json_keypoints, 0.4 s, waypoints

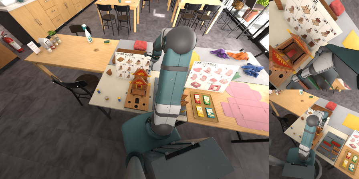R 499 -152 264, -54 21 -81, 76 -29 -58, 70, tips 44 -14 120, 22 70 99, 5 72 105. Base. Head -17 58. Camera 6 153 864, 51 -15 -85, -29 -96 0
{"arm": {"points": [564.1, -176.9, 362.0, 464.8, -139.1, 290.3, 533.4, -165.2, 238.1], "thumb": [44.1, -13.9, 120.1], "index": [22.3, 70.1, 99.1], "middle": [4.9, 72.1, 105.4]}, "base": [0.0, 0.0, 0.000], "head": [-0.296, 1.012]}

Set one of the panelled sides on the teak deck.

{"arm": {"points": [482.9, -289.1, 310.0, 383.4, -251.5, 239.0, 450.0, -276.9, 187.0], "thumb": [15.5, -12.0, 122.7], "index": [22.3, 70.0, 99.1]}}
